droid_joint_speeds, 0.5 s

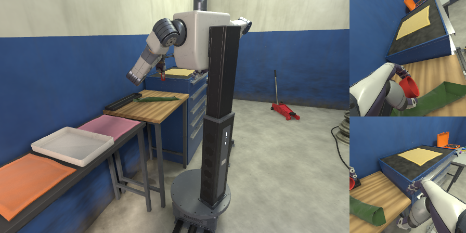R joints -16 100 -48 141 -36 -50 173, 344 -312 1016, 39 51 -77, 80 -60 1, 77, tips 15 1 125, 23 93 126, 6 92 125, -10 40 66, -22 39 60. L joints 46 7 -62 100 26 -81 33, 498 -108 1034, 0 0 -100, -80 60 0, 52, tips 15 -12 124, 24 -79 125, 6 -78 125, -10 -43 56, -22 -42 51. Torso joints 849. Base. Camera -636 848 1343, 66 -63 -41, -70 -72 -3

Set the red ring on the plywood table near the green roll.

[0.00, 0.00, 0.00, 0.00, -0.01, 0.00, 0.01, 0.21, 0.000, 0.000, 0.000, 0.000, 0.000, 0.000, 0.000, 0.000, 0.000, 0.000, 0.000, 0.000, 0.000, 0.000, 0.000, -0.01, -0.16, -0.05, -0.46, -0.04, 0.31, -0.12, 0.61, 0.000, 0.000, 0.000, 0.000, 0.000, 0.000, 0.000, 0.000, 0.000, 0.000, 0.000, 0.000, 0.000, 0.000, 0.000, 0.000, 0.000, 0.000, 0.000]
